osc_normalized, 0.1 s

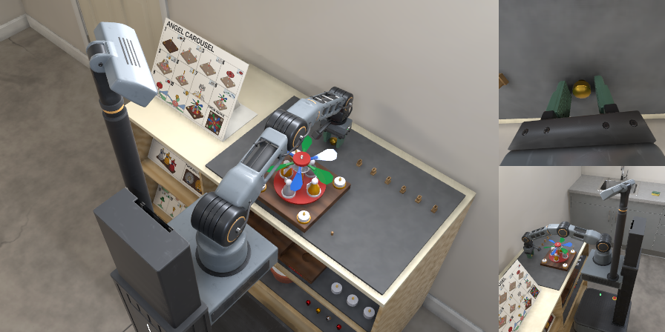R 676 75 31, 0 0 -100, -12 99 0, 41. Base. Camera -457 -639 1421, 46 46 -76, 69 -72 -2

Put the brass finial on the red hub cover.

[0.000, 0.000, 0.000, 0.000, 0.000, 0.000, 0.53, 0.000, 0.000, 0.000]
